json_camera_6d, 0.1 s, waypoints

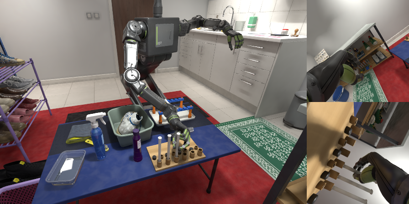R 114 212 734, -40 64 -66, 91 19 -37, 10, tips 15 34 125, 24 59 126, 6 60 125, -10 40 66, -21 39 59. L 585 -396 1136, 12 99 10, -24 -7 97, 30, tips 15 -24 124, 21 -69 126, 4 -70 125, -13 -71 121, -27 -72 110. Base. Camera 631, 0 -88 -47
{"right": {"position": [0.114, 0.212, 0.734], "rotation": [0.109, 0.744, 0.659, 0.910, 0.192, -0.367], "gripper": 0.010, "thumb": [0.015, 0.034, 0.125], "index": [0.024, 0.059, 0.126], "middle": [0.006, 0.060, 0.125], "ring": [-0.010, 0.040, 0.066], "little": [-0.021, 0.039, 0.059]}, "left": {"position": [0.585, -0.396, 1.136], "rotation": [-0.963, 0.138, -0.231, -0.243, -0.072, 0.967], "gripper": 0.030, "thumb": [0.015, -0.024, 0.124], "index": [0.021, -0.069, 0.126], "middle": [0.004, -0.070, 0.125], "ring": [-0.013, -0.071, 0.121], "little": [-0.027, -0.072, 0.110]}, "base": [0.000, 0.000, 0.000]}

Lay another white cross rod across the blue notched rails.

{"right": {"position": [0.114, 0.212, 0.734], "rotation": [0.106, 0.744, 0.660, 0.914, 0.189, -0.360], "gripper": 0.000, "thumb": [0.015, 0.034, 0.124], "index": [0.024, 0.058, 0.125], "middle": [0.006, 0.055, 0.125], "ring": [-0.010, 0.041, 0.065], "little": [-0.021, 0.039, 0.059]}, "left": {"position": [0.585, -0.396, 1.136], "rotation": [-0.964, 0.140, -0.225, -0.238, -0.078, 0.968], "gripper": 0.031, "thumb": [0.015, -0.024, 0.124], "index": [0.021, -0.069, 0.125], "middle": [0.004, -0.070, 0.125], "ring": [-0.013, -0.071, 0.121], "little": [-0.027, -0.072, 0.110]}, "base": [0.000, 0.000, 0.000]}
